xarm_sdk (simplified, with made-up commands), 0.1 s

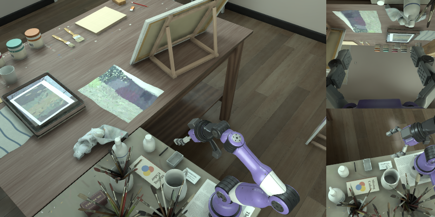R 216 -29 314, 70 -9 -71, 4 99 -10, 82. Camera -193 513 1142, 47 -51 -72, -75 -66 -3
arm.set_servo_cartesian([216.2, -29.3, 313.6, -172.1, 44.3, -176.5])
arm.set_gripper_position(849)

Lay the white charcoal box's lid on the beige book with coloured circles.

arm.set_servo_cartesian([218.2, -35.0, 279.6, -179.3, 36.9, -187.2])
